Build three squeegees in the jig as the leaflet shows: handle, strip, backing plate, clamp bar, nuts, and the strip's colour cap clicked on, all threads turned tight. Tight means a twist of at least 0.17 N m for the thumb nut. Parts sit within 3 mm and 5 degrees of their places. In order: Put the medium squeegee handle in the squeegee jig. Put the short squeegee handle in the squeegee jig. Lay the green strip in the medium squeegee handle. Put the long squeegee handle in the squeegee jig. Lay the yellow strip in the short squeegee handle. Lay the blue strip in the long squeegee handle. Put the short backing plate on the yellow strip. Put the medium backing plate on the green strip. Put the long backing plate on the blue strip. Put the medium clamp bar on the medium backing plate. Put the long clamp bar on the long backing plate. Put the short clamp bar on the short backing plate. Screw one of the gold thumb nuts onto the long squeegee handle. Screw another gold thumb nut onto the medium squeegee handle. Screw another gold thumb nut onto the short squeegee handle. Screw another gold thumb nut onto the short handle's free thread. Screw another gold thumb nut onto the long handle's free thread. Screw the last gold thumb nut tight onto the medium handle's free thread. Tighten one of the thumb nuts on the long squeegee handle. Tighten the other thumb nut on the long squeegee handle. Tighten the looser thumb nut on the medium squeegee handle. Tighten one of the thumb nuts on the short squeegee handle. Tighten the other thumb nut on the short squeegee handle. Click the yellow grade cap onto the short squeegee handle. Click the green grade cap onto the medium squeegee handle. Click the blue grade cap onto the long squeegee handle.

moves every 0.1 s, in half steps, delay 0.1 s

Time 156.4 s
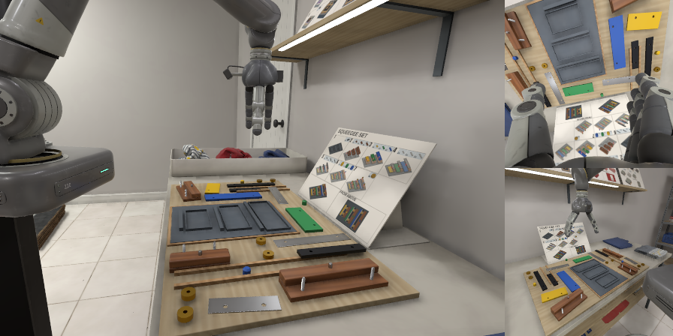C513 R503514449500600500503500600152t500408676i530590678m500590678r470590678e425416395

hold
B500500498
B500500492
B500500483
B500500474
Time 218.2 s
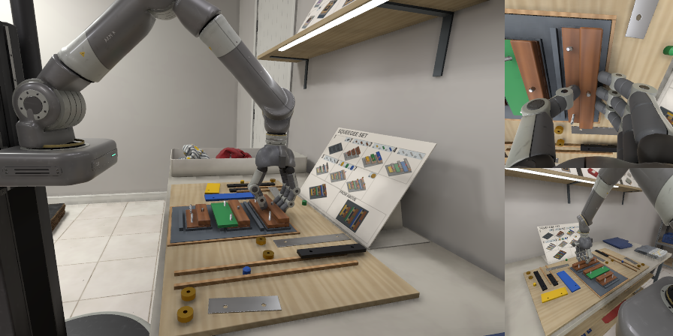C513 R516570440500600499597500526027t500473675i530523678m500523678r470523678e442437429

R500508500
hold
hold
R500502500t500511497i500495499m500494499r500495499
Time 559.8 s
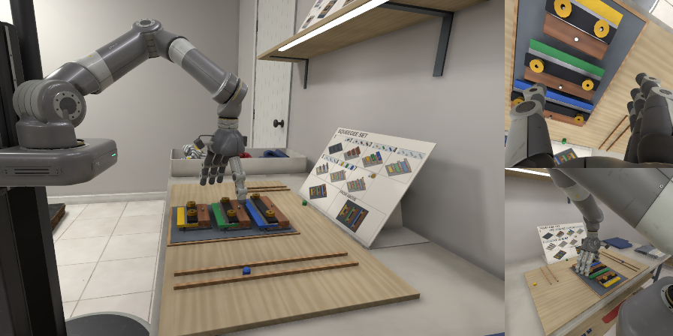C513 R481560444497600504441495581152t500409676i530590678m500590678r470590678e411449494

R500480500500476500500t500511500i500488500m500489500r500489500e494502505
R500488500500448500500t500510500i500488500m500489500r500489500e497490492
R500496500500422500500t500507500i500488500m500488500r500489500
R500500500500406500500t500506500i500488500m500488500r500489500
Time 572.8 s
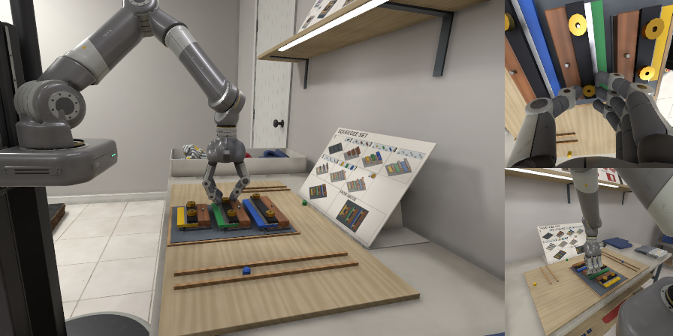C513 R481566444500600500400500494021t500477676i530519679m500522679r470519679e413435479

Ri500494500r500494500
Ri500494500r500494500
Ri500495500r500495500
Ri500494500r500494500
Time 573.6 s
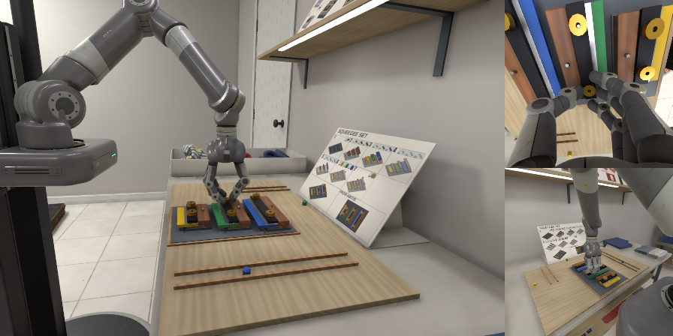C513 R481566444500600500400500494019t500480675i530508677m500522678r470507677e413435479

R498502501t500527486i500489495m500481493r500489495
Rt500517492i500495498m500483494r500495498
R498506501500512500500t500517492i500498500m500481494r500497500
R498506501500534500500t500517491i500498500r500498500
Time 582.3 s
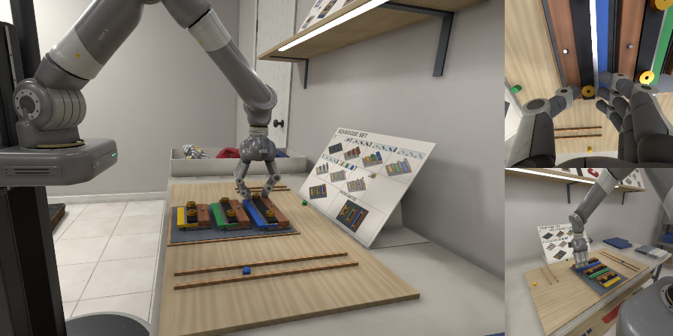C513 R504566455500600500401500487032t500471676i530526678m500526678r470526678e438433418

Rt500505500i500496500m500495500r500496500
Ri500495500m500494500r500495500
Rt500505500i500495500m500494500
Rt500505500i500495500m500494500r500495500
Rt500505500i500495500m500494500r500495500
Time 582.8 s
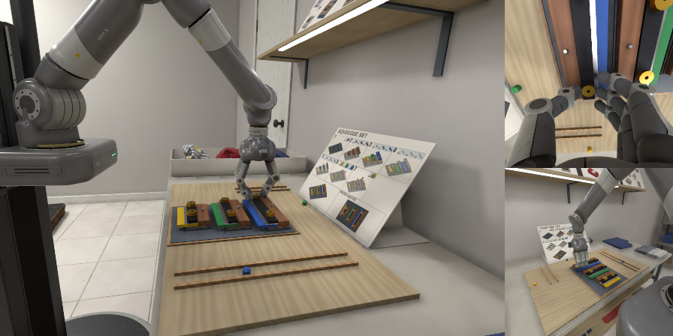C513 R504566455500600500401500487022t500475676i530521678m500521678r470522678e438433418

Rt500500499i500495500m500499500r500495500
Rt500500499i500495500r500495500
Ri500495500r500495500
Ri500495500m500499499r500495500
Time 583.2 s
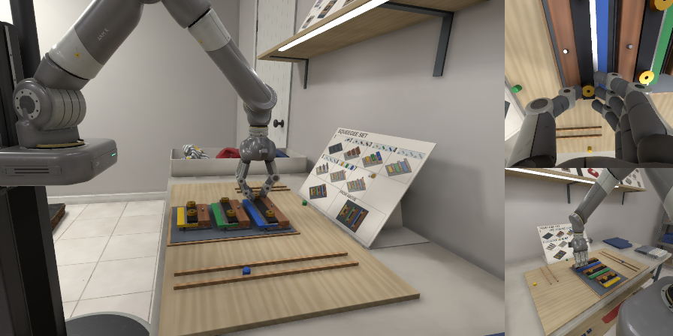C513 R504566455500600500401500487021t500476676i530516678m500520679r470516678e438433418

Ri500495500r500495500
Ri500495500r500495500
Ri500495500r500495500
Ri500499499m500498499r500500499
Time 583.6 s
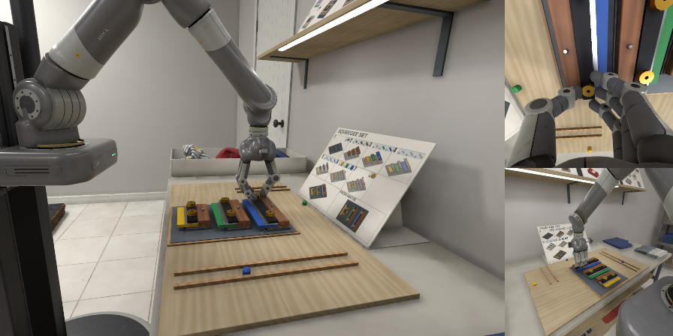C513 R504566455500600500401500487021t500476676i530510678m500520679r470511678e438433418

Rt500504499i500499499m500496499r500500499
Rt500507498i500499499m500495499r500499499
Rt500508497i500498499m500495498r500498499
Rt500507498m500494498
R498500501
Rr500499500
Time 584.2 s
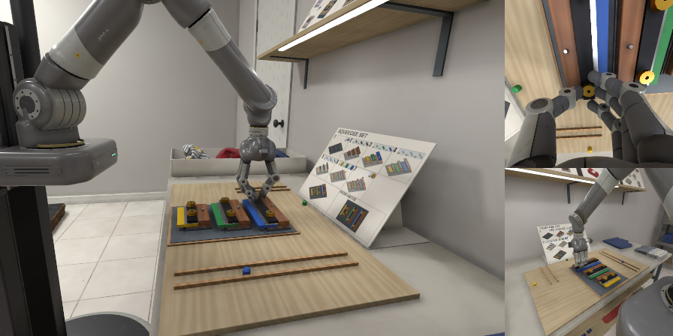C513 R504566455500600500401500487018t500478675i530506677m500520678r470508677e438433418

hold
Ri500499500
R500500500500508500500
R500500500500546500500
R498500501500588500500
R498500501500606500500t500506498m500493498r500499500
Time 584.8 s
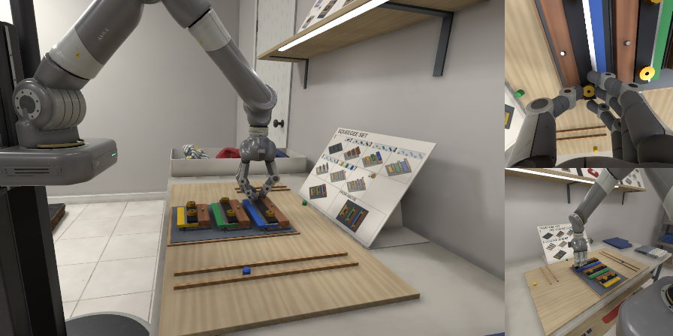C513 R504566455500600500400500503018t500478675i530506677m500520678r470507677e438433419

R498500501500608503500
R500500500500608503500
R500500500500610500500
R498500501500610500500
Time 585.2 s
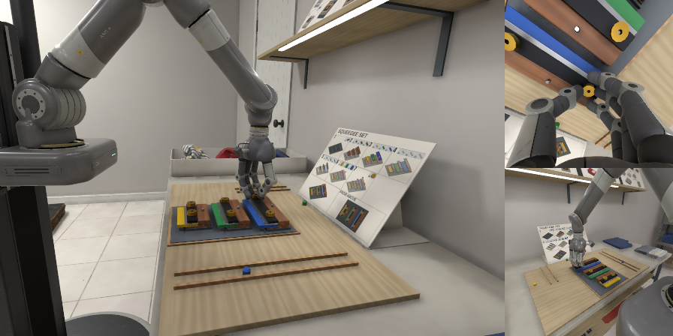C513 R504566455499600500434499575018t500478675i530506677m500520678r470506677e437431427

R500500500500608500500
R500500500500608500500
R500500500500608500500t500506498
R500500500498608501500
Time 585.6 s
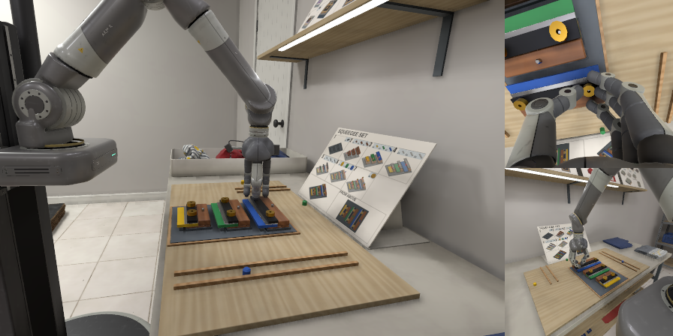C513 R504566455500600500513500599018t500479675i530506677m500520678r470506677e435430434

R500500500501608502500
R500500500500608500500
R500500500500608500500
R500500500500610500500
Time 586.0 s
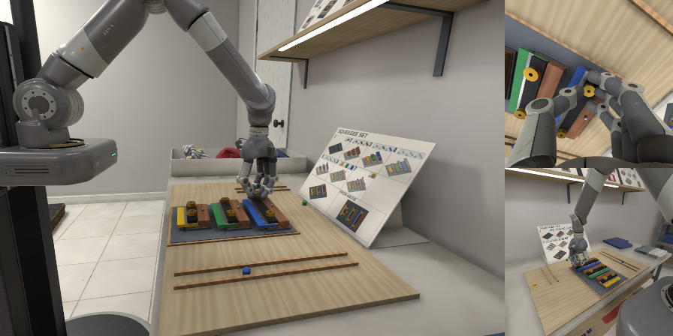C513 R504566455499600501582500557018t500479675i530506677m500520679r470506677e433430441

R500500500500610500500e489506543
R500500500500608500500
R500500500500608500500
R499500498500608500500
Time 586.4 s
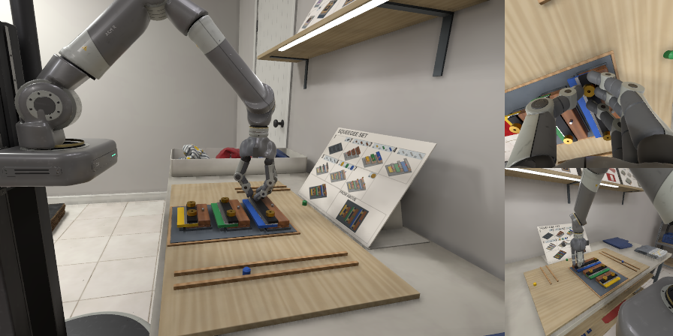C513 R504566455500600501597500476018t500479675i530506677m500520679r470506677e431431450

R499500498498608501500
R499500498500608503500
R500500500500608500500
R500500500500608500500
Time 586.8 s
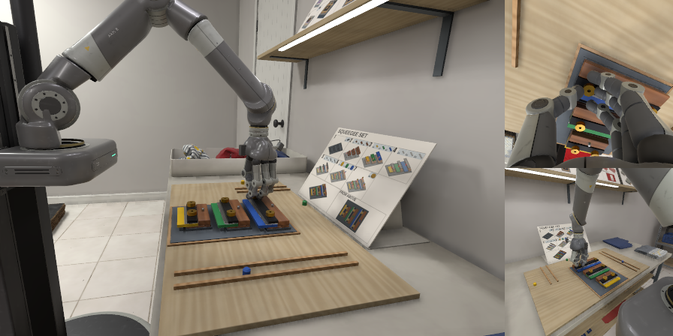C513 R504566455500600501547501412018t500479675i530506677m500520679r470506677e429433458

R499500498500608500500
R500502500500608500500
R500502500498608501500
R498502501498610501500
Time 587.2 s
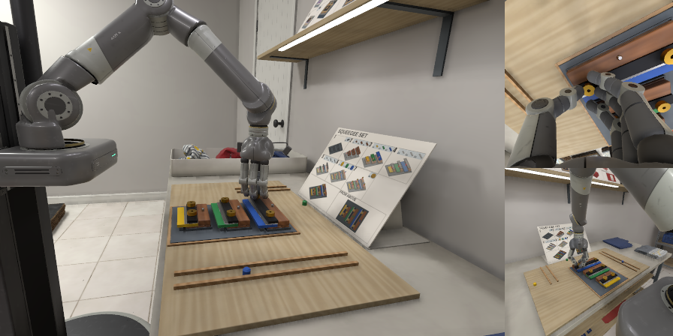C513 R504566455501600501466501406018t500479675i530506677m500520679r470506677e427437468

R500504500500610500500t500504499
R499504498500608500500t500501500i500501500r500501500e491538556
R499504498498600501500
R500504500498562501500
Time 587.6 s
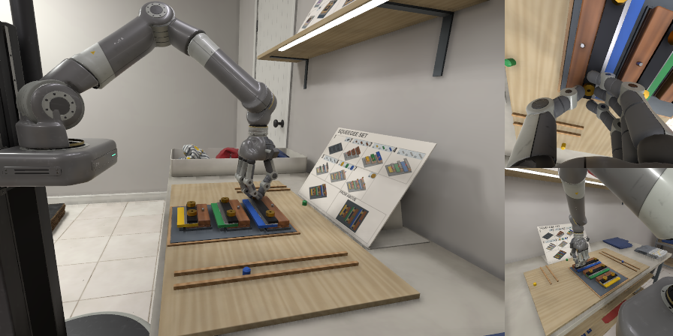C513 R504566455501600500407501463016t500480675i530506677m500519678r470506677e424443479

hold
R499506498501502502500
hold
Rm500496499
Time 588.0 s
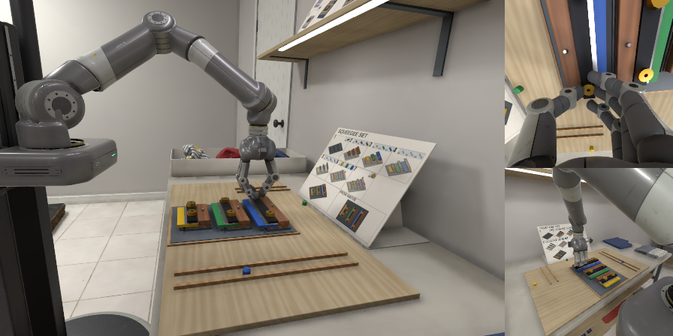C513 R504566455500600500400500490016t500479675i530506677m500519678r470507677e424447484

Rt500501500m500499500
Rt500499500i500501500m500501500r500501500
Rt500498500i500502500m500502500r500502500
Rt500496500i500504500m500503500r500504500
R500504500t500495500i500505500m500504500r500505500
Rt500492501i500514501m500506500r500514501
Rt500493501i500513501m500503500r500513501
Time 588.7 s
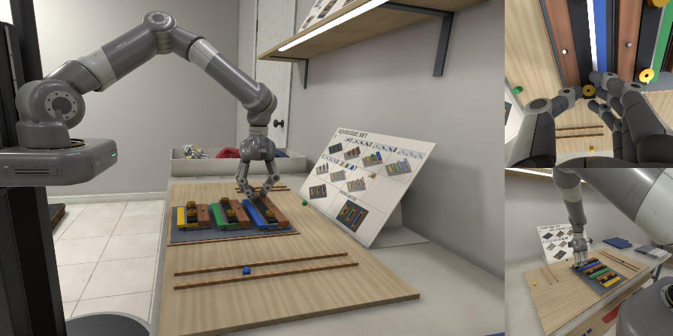C513 R504566455500600500400500490023t500476675i530510677m500522678r470510677e424447484

Rt500497501i500511501m500501500
Rt500502500m500499500r500505501
hold
Rm500499500
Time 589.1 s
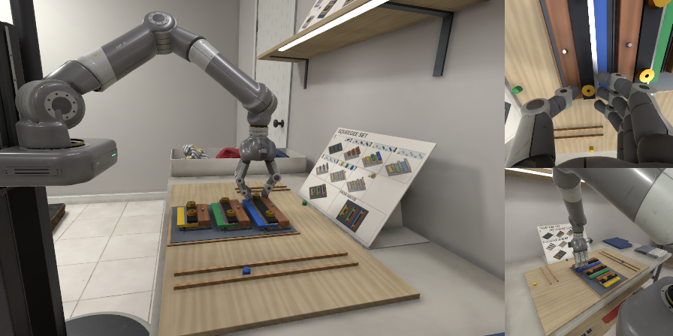C513 R504566455500600500401500490031t500471676i530523678m500525678r470523678e424447483

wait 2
Rt500505500i500495500m500495500r500495500
hold
Rm500495500r500495500
Rt500499500i500495500m500498500r500495500
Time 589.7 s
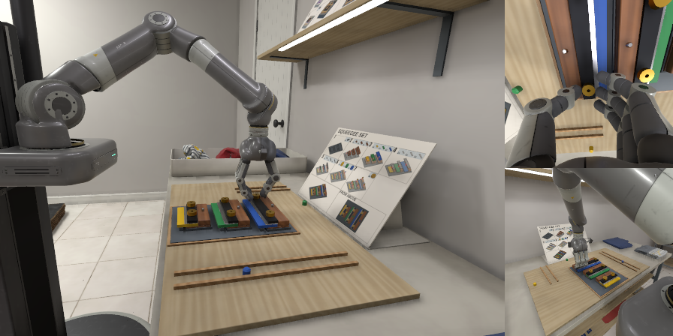C513 R504566455500600500401500489022t500476676i530521678m500521678r470520678e424447483

Rt500499500i500495500m500499500r500495500
Ri500495500r500495500
Ri500495500r500494500
Ri500495500r500494500
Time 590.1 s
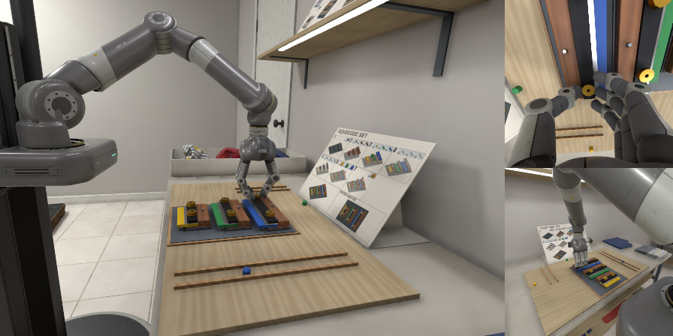C513 R504566455500600500401500489022t500475676i530515678m500521679r470515678e424447483

Ri500495500r500494500
Ri500495500r500495500
Rt500505498i500498499m500496498r500497498
Rt500517493i500493496m500490496r500493496
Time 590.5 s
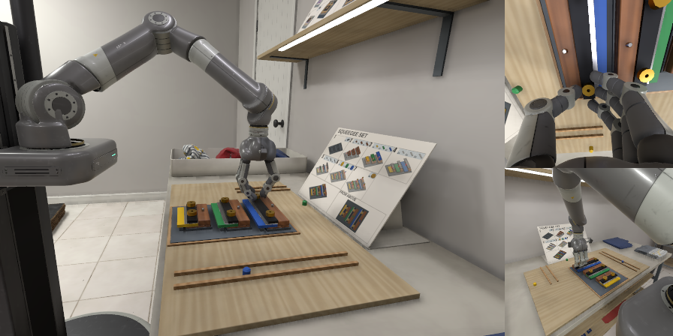C513 R504566455500600500401500489022t500475676i530510678m500521679r470508678e424447483

Rt500519493i500493496m500488496r500492496
hold
R499502498i500496499m500486496
Rt500508497i500500501m500487495r500501500
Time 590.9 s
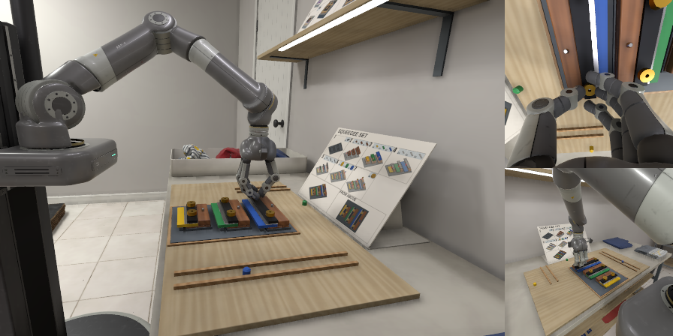C513 R505566455500600500401500490015t500483673i530503674m500521679r470501675e424447483

R497506500500512500500t500507498m500488497r500500501
R497508500498532501500t500502500i500502501m500490497r500502501
R500510500498546501500t500497502i500503502m500494499r500503502
R500510500501552502500t500495503i500504502m500496499r500504502
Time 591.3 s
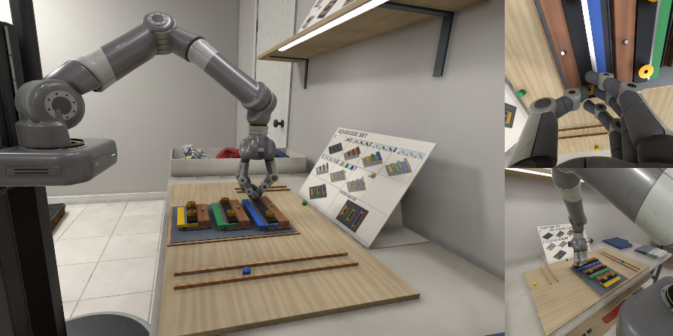C513 R504566455501600500400501501007t500488671i530503675m500519678r470501675e423448485

R499510498501554502500
R500510497498554501500
R499510496498552501500
R498512494500552503500t500497502i500499500m500495499r500499500e502548533
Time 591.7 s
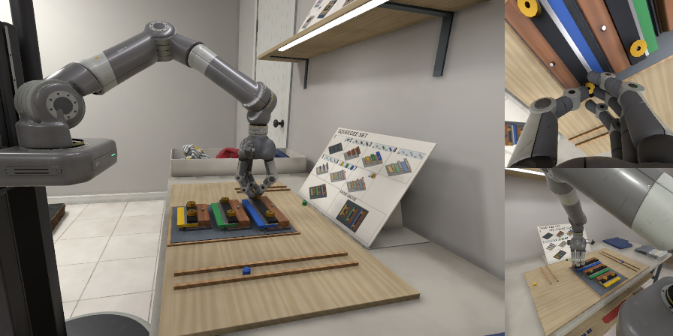C513 R504565456501600500408501539007t500488672i530506677m500518678r470504677e422453490

R498512494500554503500t500499502m500495499e501570546
R498512497500554503500t500497502m500496499e500578547
R498512497500540503500e501558532
R496512495501520502500e502530513
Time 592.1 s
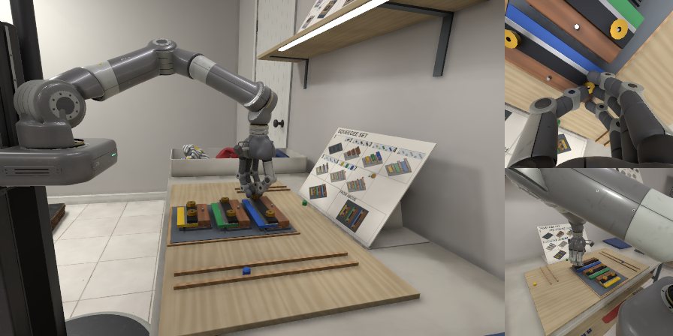C513 R505565456500600500431500572005t500487672i530505677m500516678r470504677e421465499

Rt500498501m500497499e502512503
Rt500497502m500497500
hold
Rt500498501m500499500
R496508495t500501500m500500499e502514506
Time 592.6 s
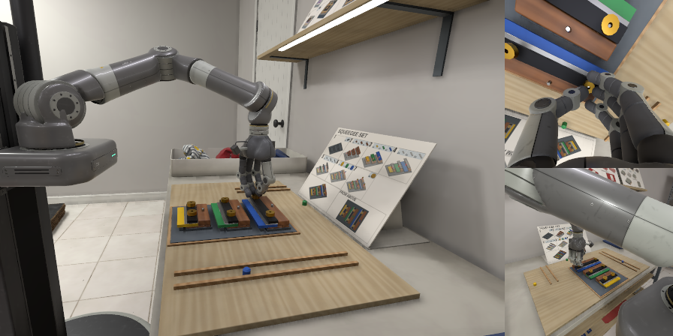C513 R505565455501600500437500577005t500487672i530505677m500516678r470503677e421468500

R496506495t500498500i500502500m500502500r500502500e500514507
Rt500497500i500503500m500503500r500503500
Rt500495500i500505500m500504500r500505500
Rt500488502i500513500m500509500r500513500
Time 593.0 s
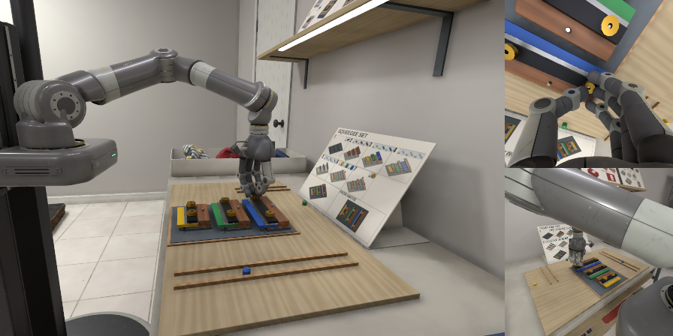C513 R505565455500600500437500578007t500487672i530506677m500518678r470505677e421469501

R499504498498500501500t500480504i500517501m500512500r500519501
R499504498t500477505i500515501m500507500
Rt500485503m500501500r500510501
Rt500498501
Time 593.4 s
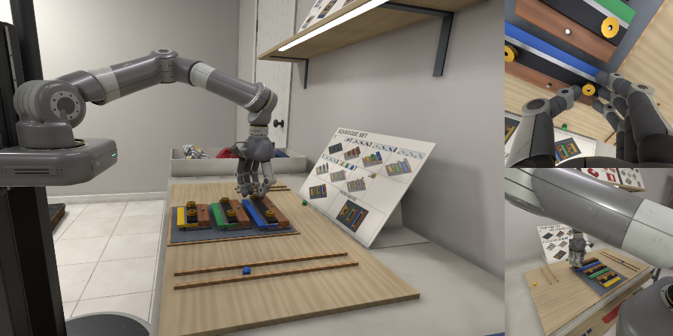C513 R504566455500600500437500578033t500472675i530522678m500528678r470521677e421470501

Rt500505500r500502500
Rt500506500
hold
hold
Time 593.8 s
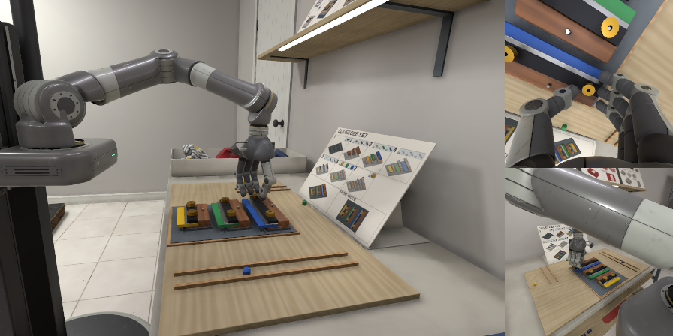C513 R504566455500600500437500578033t500470676i530525678m500526678r470525678e421470501

hold
R500484500500498500500e498504504
R500472497500490500500e496494501
R501476494500464500500e499470486
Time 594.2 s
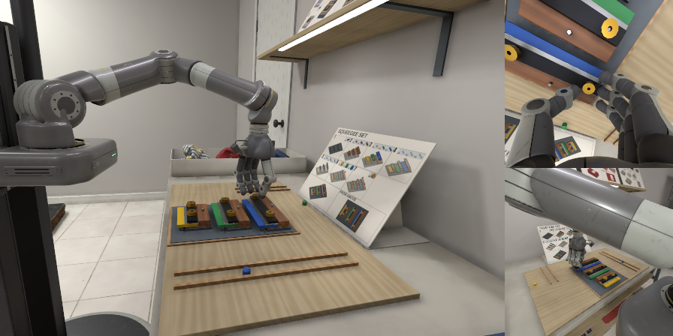C513 R504564455500600500436500577031t500472676i530525678m500526678r470526678e421470502

R503486488500436500500e506456474
R505492484500414500500e510450466
R504498482500402500500
R504500482500398500500
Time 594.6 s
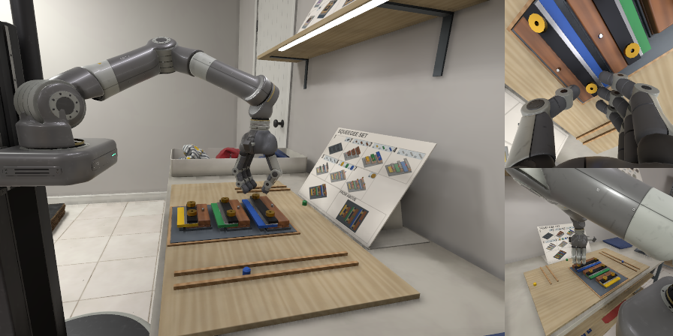C513 R505561452500600500406500533031t500472676i530526678m500526678r470526678e422461497

R504500482500398500500
R504498482500396500500
R503498483500396500500
R504498482502398499500
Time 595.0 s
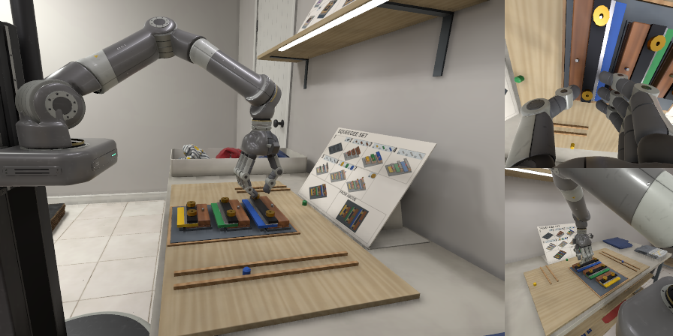C513 R506561448500600500411500455031t500472676i530526678m500526678r470526678e425450486

R504500482502398499500
R504500482499398498500
R504500482499398498500
R503500483500398500500
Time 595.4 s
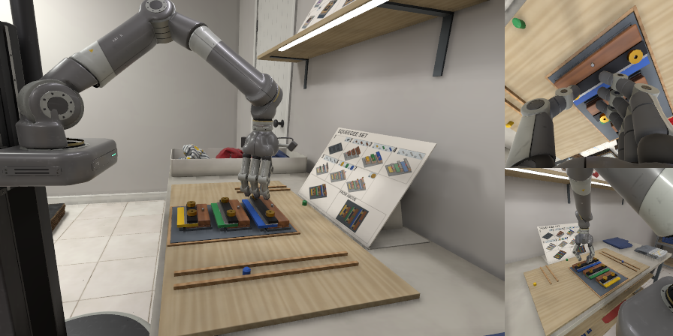C513 R507561444501600500470500405031t500472676i530526678m500526678r470526678e427440473

R504500482500398500500
R504498482500398500500
R504498482500396500500
R504500482500398500500e509486454
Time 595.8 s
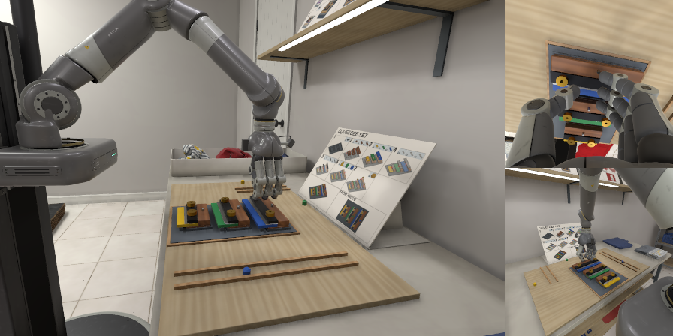C513 R508561440500600500547500412031t500472676i530526678m500526678r470526678e430435461

R504500482500398500500e508490457
R504500482502396499500e509490454
R504500482502398499500e509490454
R504500482500398500500
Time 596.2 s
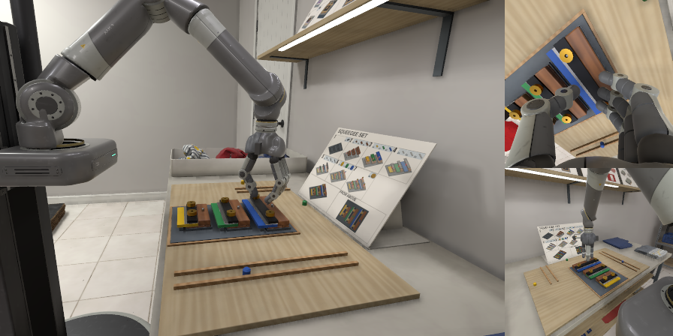C513 R509561436500600501596500473031t500472676i530526678m500526678r470526678e432432450

R504500482500396500500
R504500482500398500500
R504500482500398500500
R504500482500396500500
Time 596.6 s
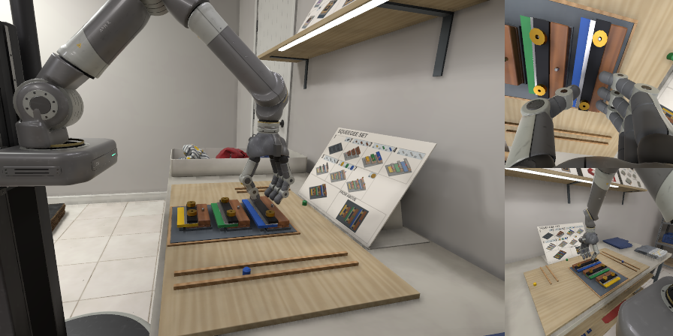C513 R510561433499600501587500550031t500472676i530526678m500526678r470526678e433430440

R504500482500398500500
R504500482500398500500
R505500484500398500500
R505500484502398499500
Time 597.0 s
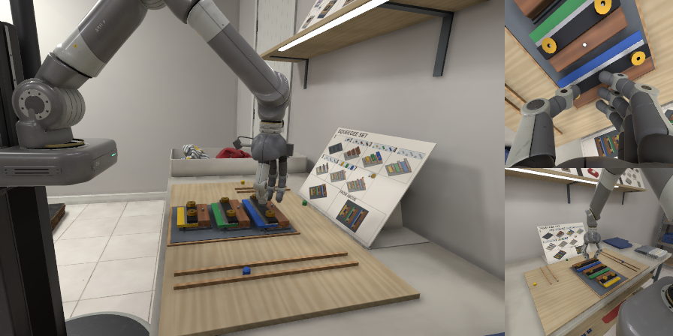C513 R511561429499600500525500597031t500472676i530526678m500526678r470526678e435430431

R504500482502396499500e501500467
R503500480500398500500e500502470
R504500485500398500500
R504500482500396500500
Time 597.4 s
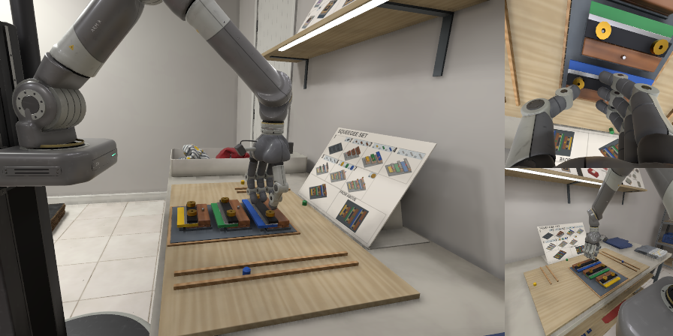C513 R512561425499600500448500585031t500472676i530526678m500526678r470526678e435430423

R504500482499400498500
R503500488500422500500
R501500492500444500500e499506461
R501502492502452499500e499510444
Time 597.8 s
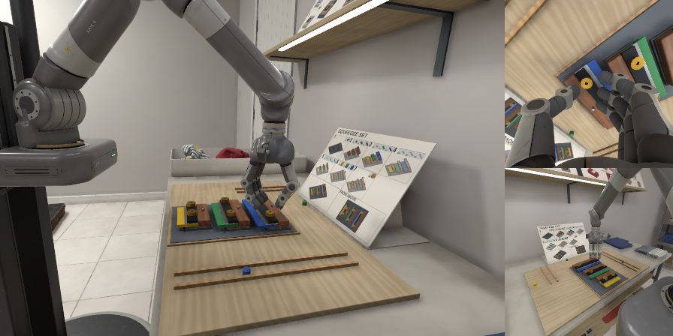C513 R513561422499600499406500534031t500472676i530526678m500526678r470526678e436431415

R500500493502460499500e498516430
R501500494500470500500e500522421
R502500496500482500500e501520440
hold
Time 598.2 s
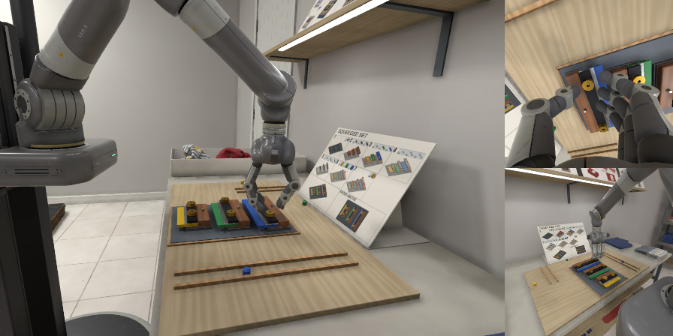C513 R513561420500600500400500507031t500472676i530526678m500526678r470526678e435435400

R500500500500498500500
hold
R500500500
hold
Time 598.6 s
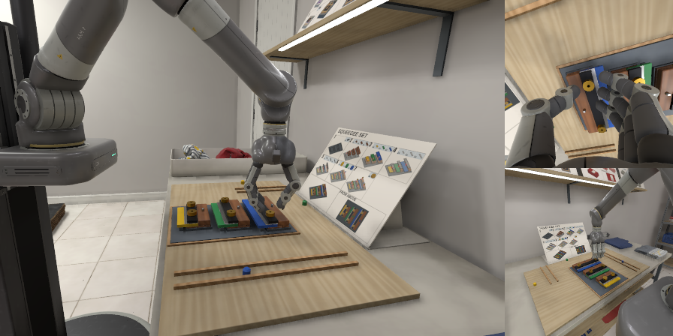C513 R513561420500600500400500505031t500472676i530526678m500526678r470526678e435436397

hold
R498510501500502500500
R500522500
R500526500
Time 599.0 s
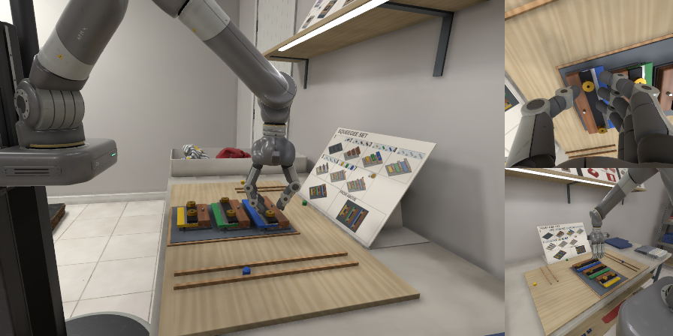C513 R513563420500600500400500506031t500472676i530526678m500526678r470526678e436436397

R500520500
R500510500
R500504500
hold
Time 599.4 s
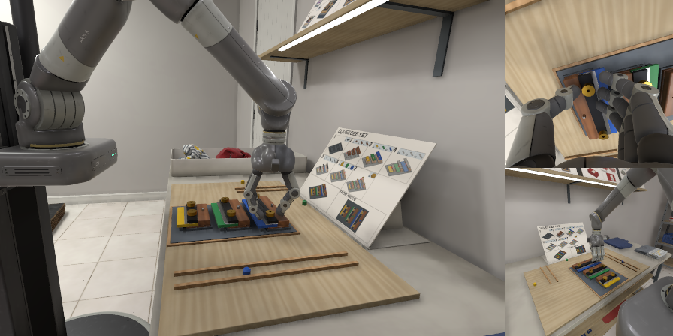C513 R514566420500600500400500506031t500472676i530526678m500526678r470526678e438438397

hold
Rt500504500i500496500m500497500r500496500
Rm500496500
Rt500504500i500496500r500496500
Rt500504500i500496500m500496500r500496500
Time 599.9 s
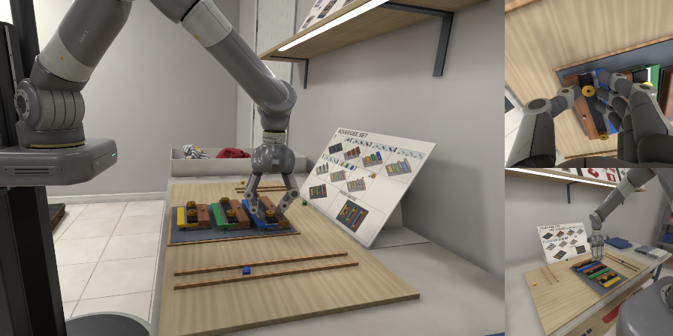C513 R513566420500600500400500506025t500475676i530522678m500523678r470523678e438438397

Rt500504500i500496500m500496500r500496500
Rt500504500i500496500r500496500
Rt500499500i500496500m500500501r500496500
Ri500496500m500501500r500496500
